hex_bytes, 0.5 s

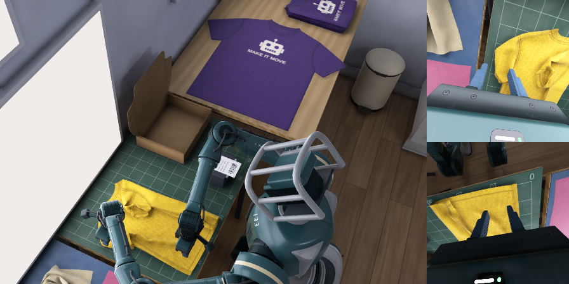R 2 1498 677, -1 100 1, -41 1 -91, 39. L -272 1484 709, -15 99 7, 41 0 91, 45. Base. Camera 1579, 5 79 61, 100 -6 0

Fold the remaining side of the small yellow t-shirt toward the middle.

8929BA94E7FE81D800A528BA8249657FF811800979800800800
